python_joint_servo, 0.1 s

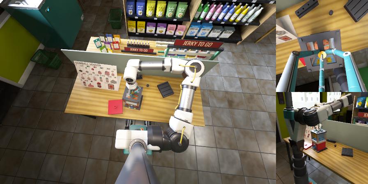R joints 111 18 -103 107 -75 79 47, 386 54 278, 0 0 -100, -79 -61 0, 23, tips 0 -16 198, 13 10 198, -19 10 199. Torso joints 366. Base. Camera 59 -5 1125, 36 1 -93, 3 -100 0
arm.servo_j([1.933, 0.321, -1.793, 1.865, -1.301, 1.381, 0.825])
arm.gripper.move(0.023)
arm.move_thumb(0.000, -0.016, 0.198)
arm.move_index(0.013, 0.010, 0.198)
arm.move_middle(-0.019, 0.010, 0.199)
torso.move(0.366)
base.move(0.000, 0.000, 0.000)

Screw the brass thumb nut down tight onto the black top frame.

arm.servo_j([1.945, 0.315, -1.804, 1.859, -1.288, 1.370, 1.003])
arm.gripper.move(0.008)
arm.move_thumb(0.000, 0.001, 0.192)
arm.move_index(-0.016, 0.004, 0.187)
arm.move_middle(0.007, -0.016, 0.185)
